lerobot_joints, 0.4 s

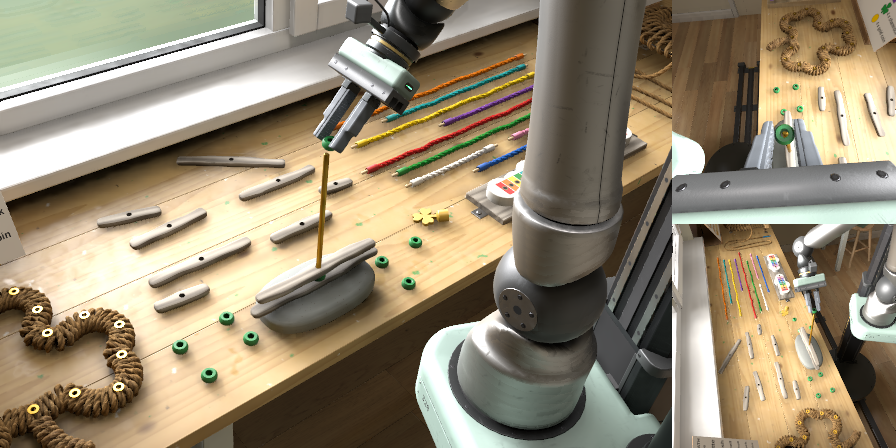R joints 65 6 -23 125 43 75 46, 199 -307 1060, 62 29 -73, 42 -91 0, 22. Torso joints 504. Base. Camera 449 481 1617, -24 -72 -65, -96 26 7
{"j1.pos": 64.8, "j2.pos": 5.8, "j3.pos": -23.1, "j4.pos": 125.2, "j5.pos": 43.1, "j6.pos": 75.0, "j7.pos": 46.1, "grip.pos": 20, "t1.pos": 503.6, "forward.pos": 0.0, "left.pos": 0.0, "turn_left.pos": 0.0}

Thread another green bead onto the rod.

{"j1.pos": 64.4, "j2.pos": 6.4, "j3.pos": -22.8, "j4.pos": 126.2, "j5.pos": 44.0, "j6.pos": 73.7, "j7.pos": 45.2, "grip.pos": 0, "t1.pos": 503.6, "forward.pos": -0.2, "left.pos": -0.1, "turn_left.pos": 0.0}
